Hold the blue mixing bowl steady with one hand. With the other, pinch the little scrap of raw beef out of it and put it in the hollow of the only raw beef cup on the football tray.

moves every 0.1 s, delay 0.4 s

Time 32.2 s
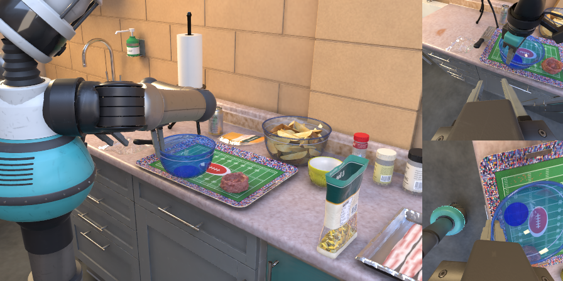C523 R456641563510599506584489553006e492579506 L429621540529570565594489469042e351551515

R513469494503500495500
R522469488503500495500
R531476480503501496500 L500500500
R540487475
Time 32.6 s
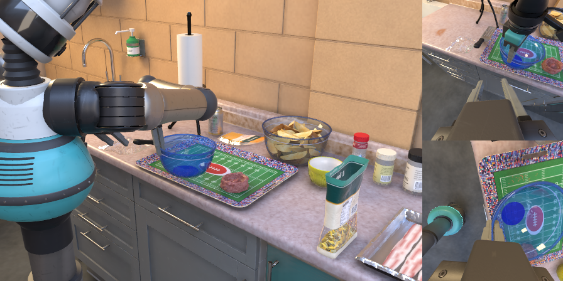C523 R457638563512599507584486553004e493578506 L429621540529570565594489469042e351551515

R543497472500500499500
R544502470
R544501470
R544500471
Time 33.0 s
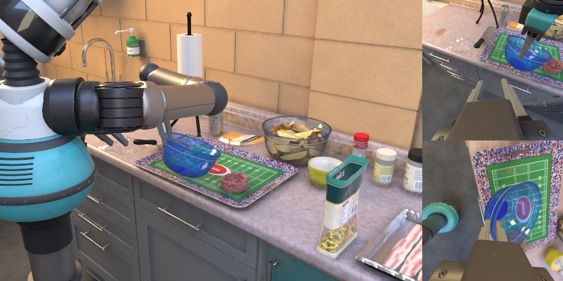C523 R466627558518598512583479552012e501573501 L429621540529570565594489469042e351551515

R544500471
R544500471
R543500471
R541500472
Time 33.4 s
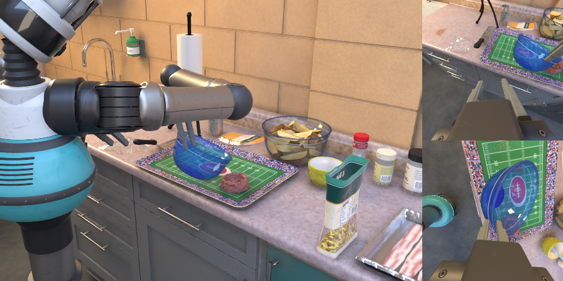C523 R484626545518598512583478552017e515571484 L429621540529570565594489469042e351551515

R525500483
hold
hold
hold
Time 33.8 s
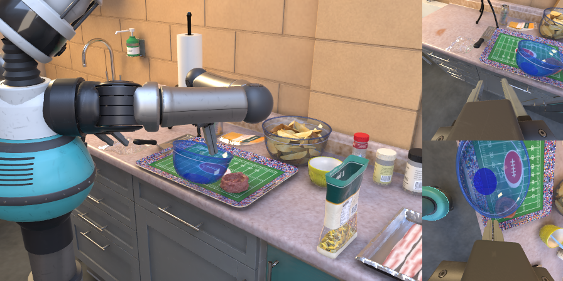C523 R503626533518598512583478552000e524566465 L429621540529570565594489469042e351551515

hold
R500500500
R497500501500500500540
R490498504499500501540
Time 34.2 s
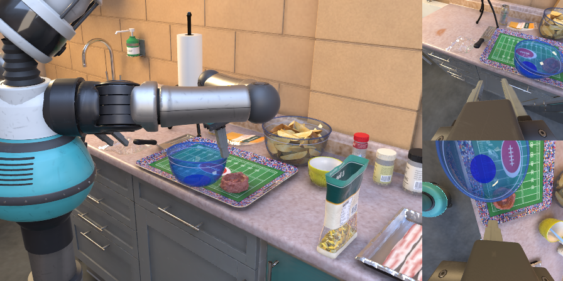C523 R510626529518598512583478552000e525564459 L429621540529570565594489469042e351551515

R480496507499500502540
R467494512498500504532
R458494515498500505500
R456495516497500505500
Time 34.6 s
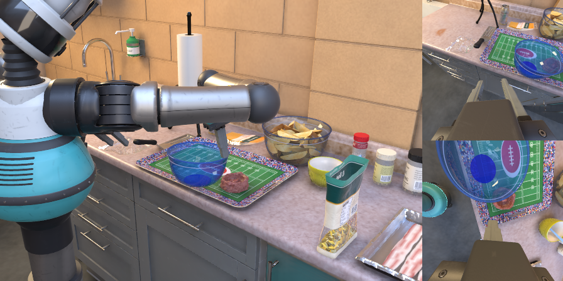C523 R509626529518598512583478552001e525564459 L429621540529570565594489469042e351551515

R456497516497500505500
R456499516498500505500
R457502515498500505500
R462503513498500504500
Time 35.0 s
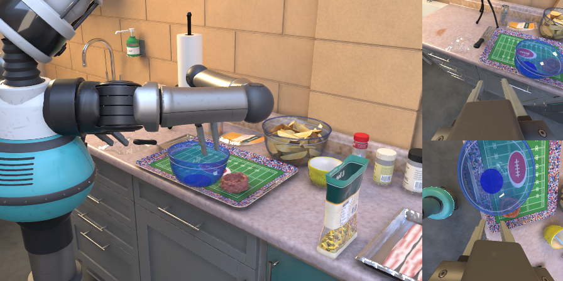C523 R497624533513599509584484552037e523567469 L429621540529570565594489469042e352551515

R469504511498500503500
R479503508499500502500e490501514
R487502505499500502500
R494501502
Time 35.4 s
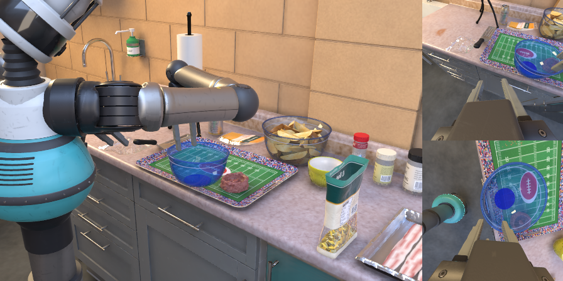C523 R478623540506600505585492553042e516571483 L429621540529570565595489469042e352551515

R497501501
hold
hold
hold
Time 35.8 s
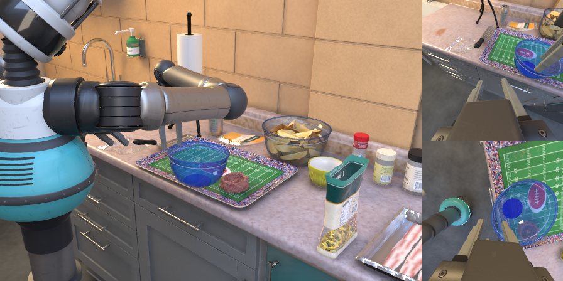C523 R468625544503600503585496553042e511572491 L429621540529570565594489469042e352551515

R501505502
R500511504499500500500
R500518504
R500521504
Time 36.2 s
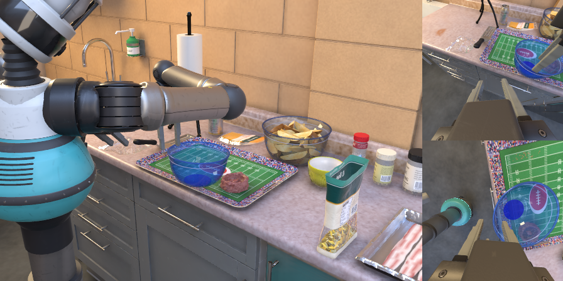C523 R467625544502600503585496553042e510572491 L429621540529570565594489469042e351551515

R500521503
R500520501
R500517500500500500500
R500513500
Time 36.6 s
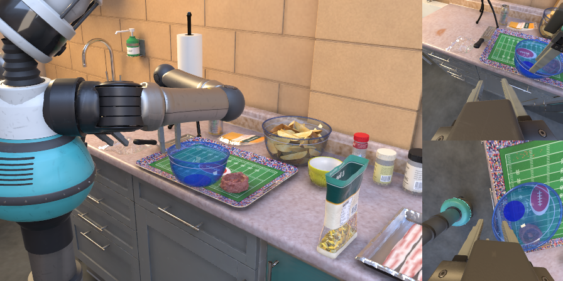C523 R467629545502600502585497553042e509574492 L429621540529570565594489469042e351551515

R500507500
R500503500
hold
R500500500500500500460
